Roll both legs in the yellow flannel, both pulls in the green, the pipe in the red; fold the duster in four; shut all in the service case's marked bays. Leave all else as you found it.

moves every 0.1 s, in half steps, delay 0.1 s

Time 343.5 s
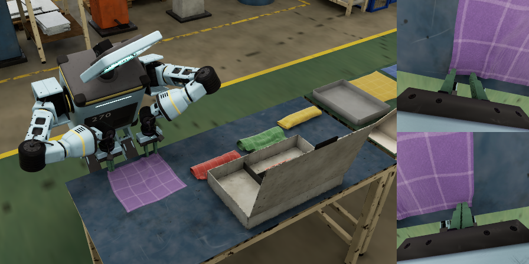C537 R400816592500600499415500447001e344749540 L443815618500600500415500447033e509727639

L503500493
L504500491
L504500491
L503504493
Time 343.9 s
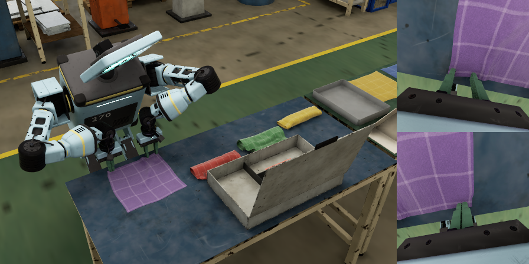C537 R400816592500600499415500447001e344749540 L443814616500600500415500447036e508726639

L502506496
L500508500
L500508500
hold
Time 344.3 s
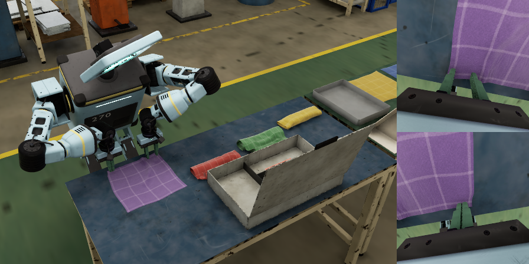C537 R400816592500600499415500447001e344749540 L443815616500600500415500447036e508727639

hold
L500506500500500500494
hold
hold
hold
